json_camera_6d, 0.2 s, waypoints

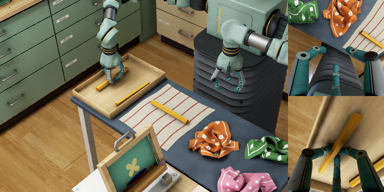R -139 -79 2065, 5 74 67, 73 43 -53, 20, tips 0 -22 146, 12 11 143, -12 11 143. L 314 -44 1722, 5 75 66, -95 23 -18, 60, tips 0 38 147, 33 -19 147, -32 -19 147. Base. Camera 1324, -5 -75 -66
{"right": {"position": [-0.139, -0.079, 2.065], "rotation": [0.678, -0.514, 0.525, 0.733, 0.427, -0.529], "gripper": 0.020, "thumb": [0.000, -0.022, 0.146], "index": [0.012, 0.011, 0.143], "middle": [-0.012, 0.011, 0.143]}, "left": {"position": [0.314, -0.044, 1.722], "rotation": [0.292, 0.622, -0.727, -0.955, 0.233, -0.184], "gripper": 0.060, "thumb": [0.000, 0.038, 0.147], "index": [0.033, -0.019, 0.147], "middle": [-0.032, -0.019, 0.147]}, "base": [0.000, 0.000, 0.000]}

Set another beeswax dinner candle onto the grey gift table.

{"right": {"position": [-0.137, -0.100, 2.043], "rotation": [0.678, -0.514, 0.526, 0.733, 0.427, -0.529], "gripper": 0.005, "thumb": [0.000, -0.011, 0.141], "index": [0.008, 0.005, 0.140], "middle": [-0.007, 0.005, 0.140]}, "left": {"position": [0.314, -0.044, 1.722], "rotation": [0.277, 0.625, -0.729, -0.959, 0.223, -0.174], "gripper": 0.060, "thumb": [0.000, 0.038, 0.147], "index": [0.033, -0.019, 0.147], "middle": [-0.033, -0.019, 0.147]}, "base": [0.001, 0.000, -0.001]}
